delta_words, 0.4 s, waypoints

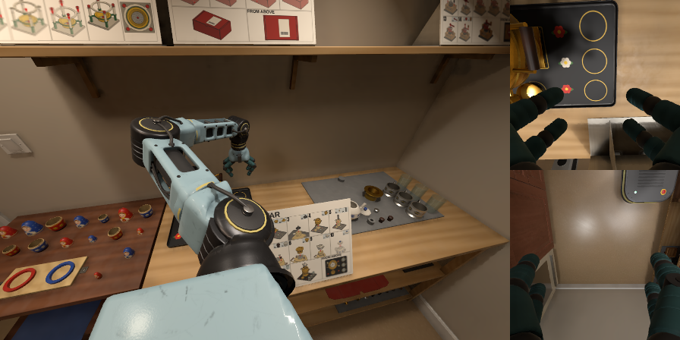R 372 251 -497, 0 100 0, -21 0 98, 112, tips 19 -66 131, 19 66 131, -19 66 131, -19 -66 131. L -67 455 608, -2 100 6, 99 1 14, 59, tips 19 37 120, 19 -38 120, -19 -37 120, -19 38 120. Base. Head 78 36. Camera 1518, 0 59 81, 100 0 0

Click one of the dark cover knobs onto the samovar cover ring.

R right 1 L right 144 down 68 near 20 tipaway 2 cw 3 open 1t500500500i500501500m500500500r500500500 B500500500
